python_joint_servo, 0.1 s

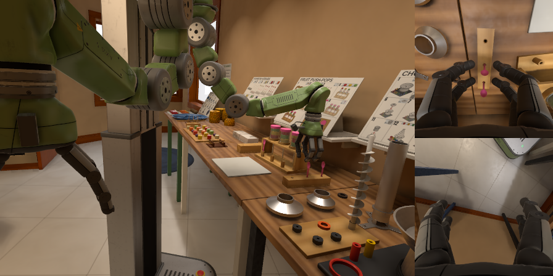R joints 92 -17 79 55 112 158 -25, 67 -603 238, 0 0 -100, 71 70 0, 126, tips 18 -74 147, 18 74 147, -18 74 147, -18 -74 147. L joints -6 21 11 78 126 140 66, 557 148 128, 0 0 -100, -41 91 0, 32, tips 18 24 147, 18 -24 147, -18 -24 147, -18 24 147. Torso joints 790. Base. Camera 317 -829 415, -17 95 -24, 98 19 5
right.servo_j([1.608, -0.301, 1.377, 0.954, 1.951, 2.751, -0.436])
right.gripper.move(0.126)
right.move_thumb(0.018, -0.074, 0.147)
right.move_index(0.018, 0.074, 0.147)
right.move_middle(-0.018, 0.074, 0.147)
right.move_ring(-0.018, -0.074, 0.147)
left.servo_j([-0.102, 0.364, 0.184, 1.358, 2.197, 2.450, 1.146])
left.gripper.move(0.032)
left.move_thumb(0.018, 0.024, 0.147)
left.move_index(0.018, -0.024, 0.147)
left.move_middle(-0.018, -0.024, 0.147)
left.move_ring(-0.018, 0.024, 0.147)
torso.move(0.790)
base.move(0.000, 0.000, 0.000)

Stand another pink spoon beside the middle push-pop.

right.servo_j([1.608, -0.302, 1.378, 0.954, 1.950, 2.752, -0.436])
left.servo_j([-0.099, 0.371, 0.148, 1.350, 2.251, 2.376, 1.197])
left.move_thumb(0.018, 0.023, 0.147)
